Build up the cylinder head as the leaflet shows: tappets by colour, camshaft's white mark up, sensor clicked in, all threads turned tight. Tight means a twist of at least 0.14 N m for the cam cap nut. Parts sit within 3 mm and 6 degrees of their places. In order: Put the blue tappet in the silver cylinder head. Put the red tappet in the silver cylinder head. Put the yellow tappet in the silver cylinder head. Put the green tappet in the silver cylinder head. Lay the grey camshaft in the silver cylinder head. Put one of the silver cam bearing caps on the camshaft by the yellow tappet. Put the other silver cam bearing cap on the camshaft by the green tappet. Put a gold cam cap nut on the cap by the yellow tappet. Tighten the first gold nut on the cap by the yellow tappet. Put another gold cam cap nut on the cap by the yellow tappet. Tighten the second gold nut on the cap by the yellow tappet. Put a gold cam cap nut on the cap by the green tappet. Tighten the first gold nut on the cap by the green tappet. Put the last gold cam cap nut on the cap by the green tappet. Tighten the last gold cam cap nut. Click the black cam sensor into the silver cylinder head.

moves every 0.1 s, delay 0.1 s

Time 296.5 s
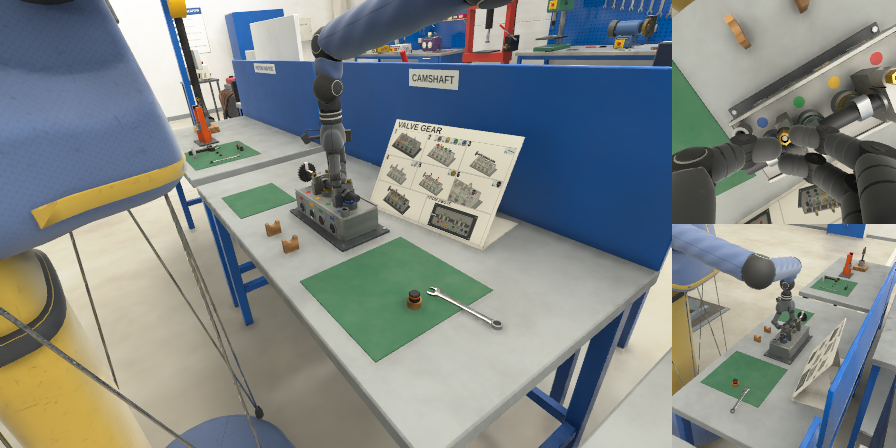C528 R485599490500600500512500599001t500486659i515514661m485505657e553486412

R498500499500517500500t500497500i500504500m500504500
Rt500497500i500504500m500504500
R498498500500500500500i500501500m500507502
Ri500499499m500507502
hold
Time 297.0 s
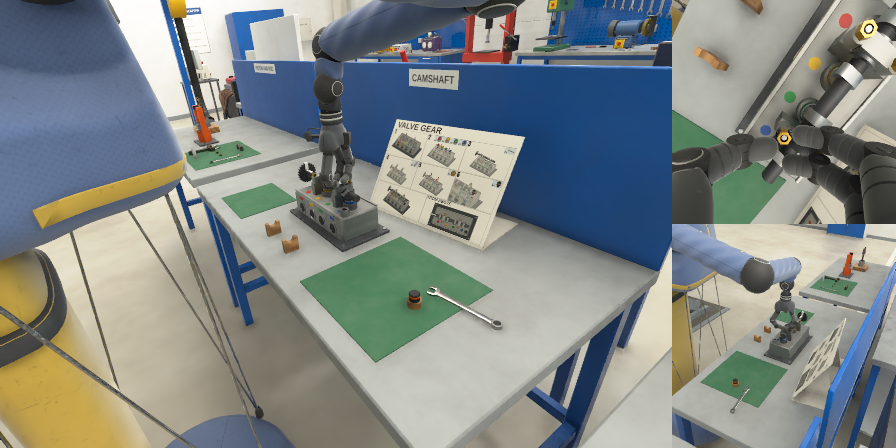C528 R485600489500600500543500590009t500482659i515518661m485510658e553488411

R498499501500487500500m500503501
R499499502500468500500e500493502
R499499503500455500500m500501501
R499499503500451499500e500489504
R498500503500450500500
